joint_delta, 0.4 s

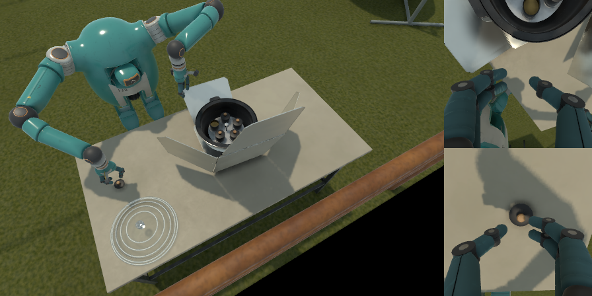R joints 85 60 -88 86 -89 67 -43, 519 -258 80, 1 1 -100, -6 -100 -1, 32, tips 0 -25 146, 12 24 147, -12 24 147. L joints 117 80 -88 121 -68 86 29, 379 216 323, 0 1 -100, 82 -57 -1, 33, tips 0 26 145, 12 -24 146, -12 -25 147. Torso joints 469. Base. Camera 1215 -30 1185, -46 25 -85, 48 88 0

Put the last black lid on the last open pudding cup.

R461471490467475462496484t500509500i500491500m500491500 L500500500500500500499501t500501500i500500500m500501500 B500500500
